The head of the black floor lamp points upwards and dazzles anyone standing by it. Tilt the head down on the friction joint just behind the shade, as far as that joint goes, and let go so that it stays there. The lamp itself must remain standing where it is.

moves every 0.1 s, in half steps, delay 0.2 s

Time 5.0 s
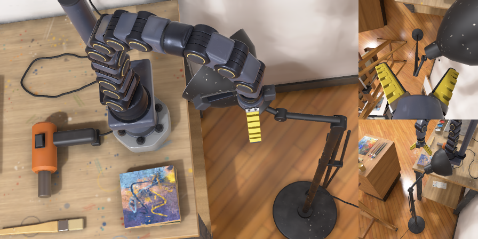C569 R496777350499600500492499600088e452720367

hold
R502502501502502501500
R504504502502508501500
R506508505503516504500
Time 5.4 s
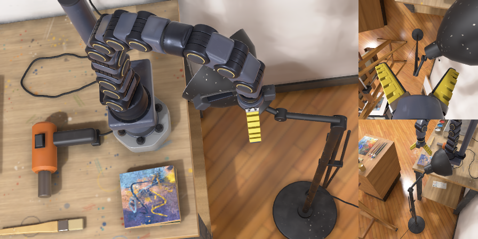C569 R496777350499600501493499600088e452720367

R511514510505524507500
R514518512507530508500
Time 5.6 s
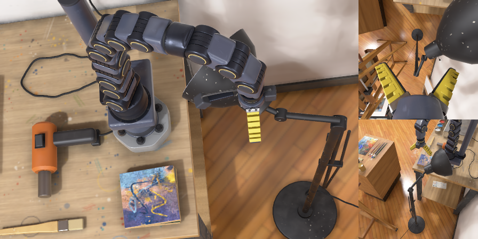C569 R496778350499600501496499600088e452720367

R514516512507532508500
R511516513506532510500
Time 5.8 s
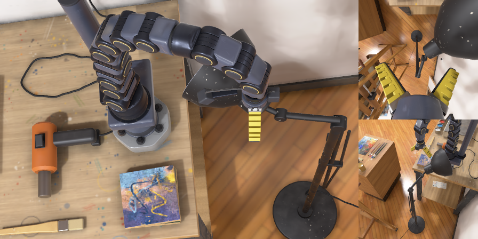C569 R498780352496600504507496600088e455721367

R511518513507532513500
R511520513507532513500
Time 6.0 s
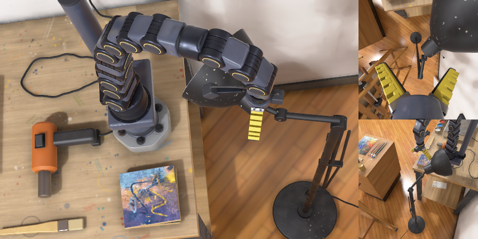C569 R499781353493600507519494598088e458722367

R511522513505530512500
R511522513504530513500
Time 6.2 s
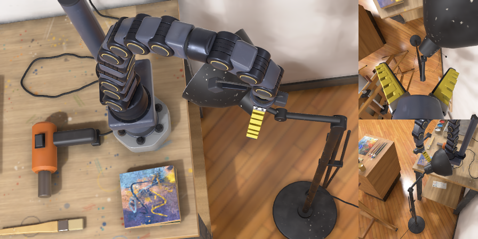C569 R500784354489599511531493595088e461724366

R509522514506530514500
R508526515507528517500
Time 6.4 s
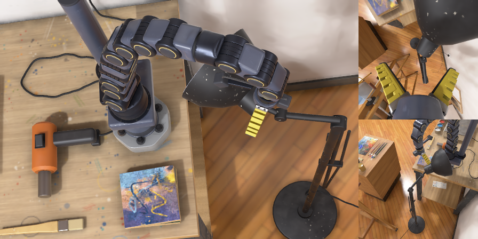C569 R501786356486598514542493591088e464725366

R506528514506528519500
R504532513506526519500
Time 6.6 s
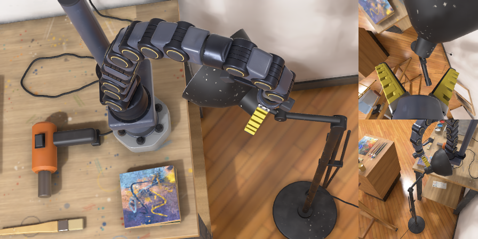C569 R502788357482597518552494585088e467727365

R502536517510522521500
R499534515510516519500
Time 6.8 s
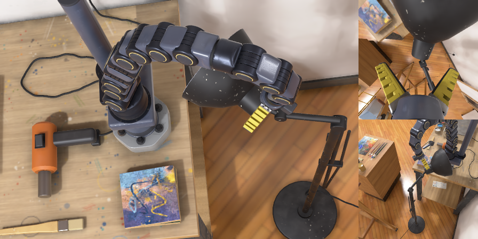C569 R503791359477595522561497579088e471729364

R497524510507510513500
R497514505503504506500
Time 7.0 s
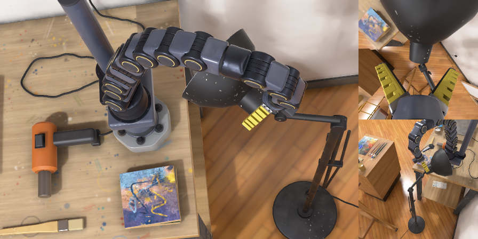C569 R503796361471592527567499574088e475732362

hold
hold
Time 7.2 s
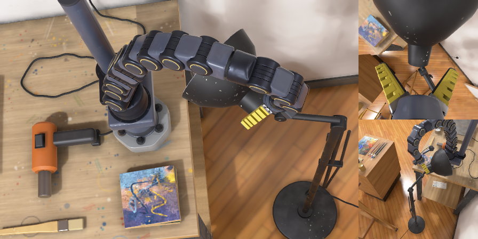C569 R503798361469590530569500572088e477734361

R500500500502500501500
R496510503503500504500
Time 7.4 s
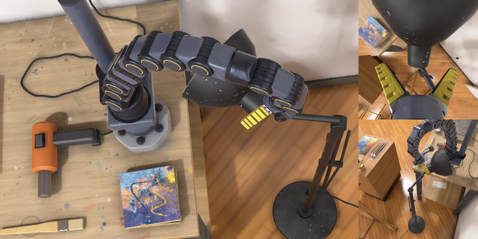C569 R503798362468590531569500572088e477734361

R494520508504500505500
R489532512506500505500
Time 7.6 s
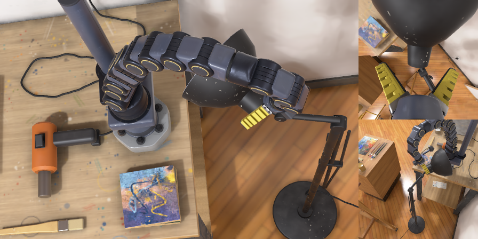C569 R503798362468589531569500572088e477735360

R486540518509500509500
R484542519511498510500
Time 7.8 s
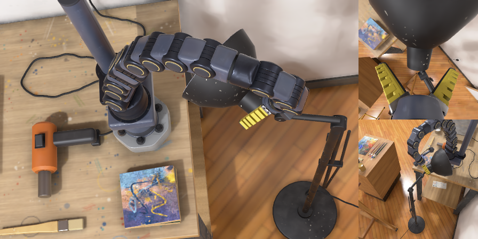C569 R502801363466588533569500572088e478736360

R482542518509498509460
R486532513505500507460
